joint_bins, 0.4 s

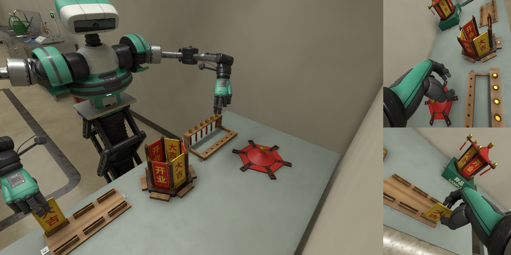R joints 40 106 -63 117 69 -23 32, 407 -451 138, 8 2 -100, 100 0 8, 27, tips 15 26 124, 24 68 125, 6 67 125, -10 41 66, -22 39 60. L joints 75 62 -64 87 101 -69 -34, 536 272 242, 0 0 -100, -58 81 0, 34, tips 15 -22 124, 24 -71 125, 6 -71 126, -10 -40 66, -21 -39 59. Torso joints 348. Base. Camera 1018 -415 689, -57 61 -55, 73 68 -1

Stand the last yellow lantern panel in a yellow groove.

128 128 128 128 128 128 128 42 128 131 128 128 125 128 128 124 128 128 128 128 128 128 128 128 128 128 128 128 128 128 89 128 128 128 128 128 128 128 128 128 128 128 128 128 128 128 128 128 128 128
